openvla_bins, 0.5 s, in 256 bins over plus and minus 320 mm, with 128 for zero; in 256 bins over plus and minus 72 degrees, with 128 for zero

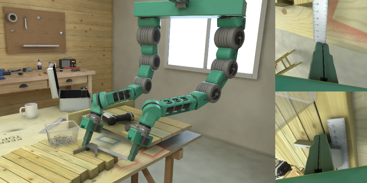R -259 272 1184, -31 93 -18, 52 33 79, 0. L -35 306 1065, -40 91 -10, 68 36 63, 0. Base. Camera 571, 3 -98 -21

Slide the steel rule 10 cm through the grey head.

145 131 115 128 128 128 0 120 126 134 128 128 128 0 128 128 128
